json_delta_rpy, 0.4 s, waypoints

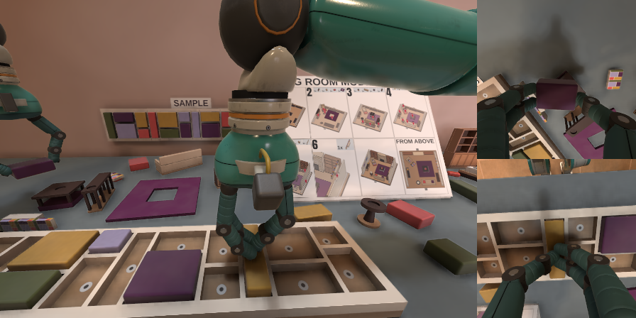R 365 -58 52, 1 0 -100, 10 99 0, 0, tips 0 -5 144, 12 5 146, -12 3 146. L 588 367 106, 1 0 -100, 79 -61 1, 52, tips 0 35 145, 12 -34 147, -12 -34 146. Base. Camera 197 -14 228, 93 -14 -33, -15 -99 0

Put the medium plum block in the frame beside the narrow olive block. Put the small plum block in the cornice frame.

{"right": {"position": {"x": -0.2, "y": -0.7, "z": -14.8}, "rotation": {"roll": -0.1, "pitch": 0.2, "yaw": 0.0}, "thumb": {"thumb_x": 0.0, "thumb_y": 13.0, "thumb_z": -6.0}, "index": {"index_x": 0.0, "index_y": -10.0, "index_z": -4.0}, "middle": {"middle_x": 0.0, "middle_y": -10.0, "middle_z": -5.0}}, "left": {"position": {"x": 0.2, "y": -0.1, "z": 0.0}, "grip": 0.30, "thumb": {"thumb_x": 0.0, "thumb_y": -15.4, "thumb_z": -3.2}, "index": {"index_x": 0.0, "index_y": 13.0, "index_z": -2.1}, "middle": {"middle_x": 0.0, "middle_y": 13.0, "middle_z": -2.1}}, "base": {"forward": -0.1, "left": -0.1, "turn_left": 0.0}}
